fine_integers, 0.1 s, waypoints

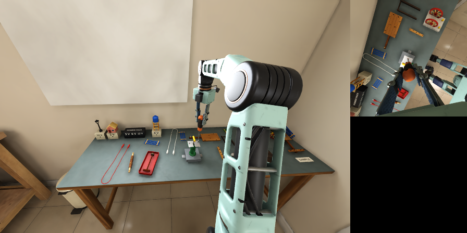R 538 -132 304, -1 -2 -100, -86 -52 2, 32. Base. Camera 9 118 667, 84 -16 -51, -18 -98 0
53829,-13227,30368,27174,-15329,80,3218,0,0,0

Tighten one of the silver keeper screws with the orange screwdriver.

53781,-13286,30325,30100,-8278,152,27,0,12,0
